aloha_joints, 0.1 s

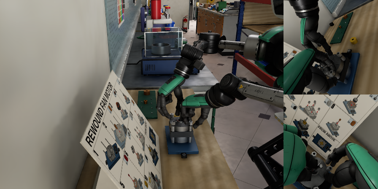R joints 99 42 -85 114 69 -72 66, 491 -27 955, -14 14 -98, 97 22 -11, 19, tips 15 31 125, 24 63 125, 6 66 125, -10 41 60, -22 41 53. L joints 120 57 -112 134 61 -39 46, 432 33 951, 15 -14 -98, -66 73 -21, 15, tips 14 -32 124, 23 -62 125, 6 -63 125, -10 -43 56, -22 -42 51. Torso joints 211. Base. Camera 574 762 1363, 3 -92 -39, -100 -2 -3
[2.090, 0.987, -1.952, 2.340, 1.057, -0.678, 0.803, 0.16, 0.014, -0.032, 0.124, 0.023, -0.062, 0.125, 0.006, -0.063, 0.125, -0.010, -0.043, 0.056, -0.022, -0.042, 0.051, 1.731, 0.733, -1.484, 1.993, 1.203, -1.257, 1.145, 0.20, 0.015, 0.031, 0.125, 0.024, 0.063, 0.125, 0.006, 0.066, 0.125, -0.010, 0.041, 0.060, -0.022, 0.041, 0.053, 0.211, 0.000, 0.000, 0.000]

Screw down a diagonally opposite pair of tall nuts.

[2.022, 0.913, -1.868, 2.406, 0.819, -0.992, 1.356, 0.16, 0.014, -0.032, 0.124, 0.023, -0.061, 0.125, 0.006, -0.063, 0.125, -0.011, -0.044, 0.055, -0.021, -0.041, 0.052, 1.666, 0.808, -1.433, 1.954, 1.376, -1.065, 0.654, 0.20, 0.015, 0.030, 0.125, 0.024, 0.064, 0.125, 0.006, 0.064, 0.125, -0.010, 0.041, 0.062, -0.021, 0.039, 0.057, 0.211, 0.000, 0.000, 0.000]
